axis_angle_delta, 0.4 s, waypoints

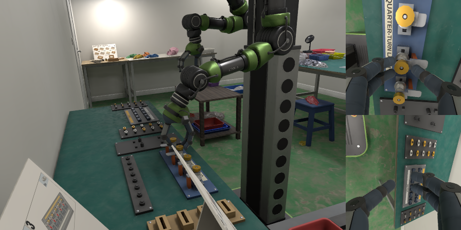R 224 -198 249, 47 7 -88, 87 12 48, 26, tips 0 -22 145, 12 21 147, -12 21 147. L 437 238 70, -2 0 -100, 100 -6 -2, 26, tips 0 22 146, 12 -21 147, -12 -20 147. Base. Camera 707 1006 450, -30 -90 -31, -94 33 -6

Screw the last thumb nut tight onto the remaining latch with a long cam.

right position: 0.0 0.0 0.0; gripper: 2.6; index: 0.0 0.0 0.0; middle: 0.0 0.0 0.0
left position: 0.0 0.0 0.0; rotation: 0.39 0.04 -0.92 0.1; gripper: 0.1; thumb: 0.0 -1.6 -0.5; index: 0.0 1.4 -0.4; middle: 0.0 1.3 -0.3
base: 0.0 0.0 0.0
